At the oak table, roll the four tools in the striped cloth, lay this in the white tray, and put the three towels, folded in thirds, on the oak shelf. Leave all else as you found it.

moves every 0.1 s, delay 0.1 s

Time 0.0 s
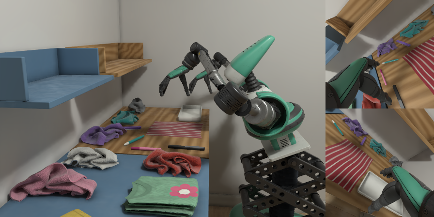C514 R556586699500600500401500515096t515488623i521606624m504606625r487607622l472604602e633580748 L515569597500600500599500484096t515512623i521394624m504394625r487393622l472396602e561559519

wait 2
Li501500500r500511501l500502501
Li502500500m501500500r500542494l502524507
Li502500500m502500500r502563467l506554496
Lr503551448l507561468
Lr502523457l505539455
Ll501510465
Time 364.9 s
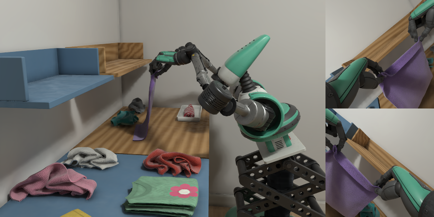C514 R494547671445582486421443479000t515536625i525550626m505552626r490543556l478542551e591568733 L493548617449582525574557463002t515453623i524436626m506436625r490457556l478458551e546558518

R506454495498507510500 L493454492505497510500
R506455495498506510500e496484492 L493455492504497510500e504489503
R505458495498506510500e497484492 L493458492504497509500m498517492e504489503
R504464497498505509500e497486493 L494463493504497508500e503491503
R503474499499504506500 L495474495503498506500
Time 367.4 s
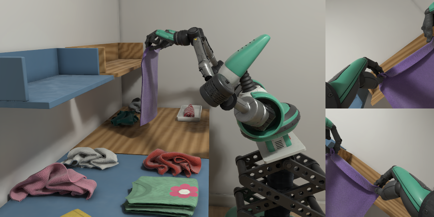C514 R496518667426567491434426493000t515536625i526550626m505552626r490543556l478542551e588557727 L488519613432567531561575473002t514453623i524437626m506435626r490457556l478458551e548552520

hold
hold
hold
hold
hold
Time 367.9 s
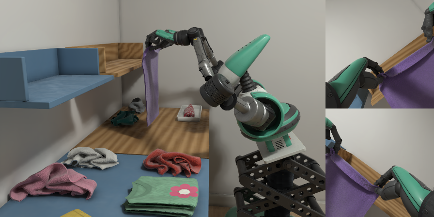C514 R496518667426567491434426493000t515536625i526550626m505552626r490543556l478542551e588557727 L488519613432567531561575473002t514453623i524437626m506435626r490457556l478458551e548552520

hold
hold
hold
hold
hold
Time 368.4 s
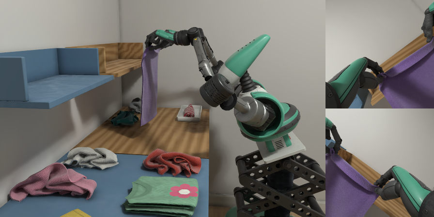C514 R496518667426567491434426493000t515537625i526550626m505552626r490543556l478542551e588557727 L488519613432567531561575473002t514453623i524437626m506435626r490457556l478458551e548552520

hold
hold
hold
hold
hold
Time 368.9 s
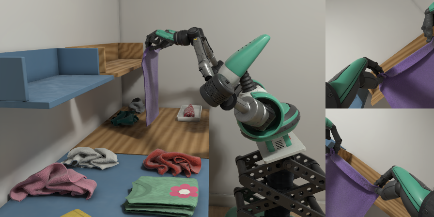C514 R496518667426567491434426493000t515536625i526550626m505552626r490543556l478542551e588557727 L488519613432567531561575473002t514453623i524437626m506435626r490457556l478458551e548552520

hold
hold
hold
hold
hold
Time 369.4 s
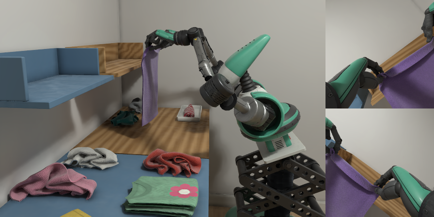C514 R496518667426567491434426493000t515536625i526550626m505552626r490543556l478542551e588557727 L488519613432567531561575473002t514453623i524437626m506435626r490457556l478458551e548552520

hold
hold
hold
hold
hold
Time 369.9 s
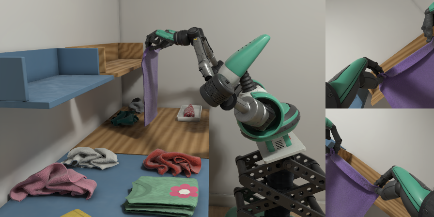C514 R496518667426567491434426493000t515536625i526550626m505552626r490543556l478542551e588557727 L488519613432567531561575473002t514453623i524437626m506435626r490457556l478458551e548552520

hold
hold
hold
hold
hold
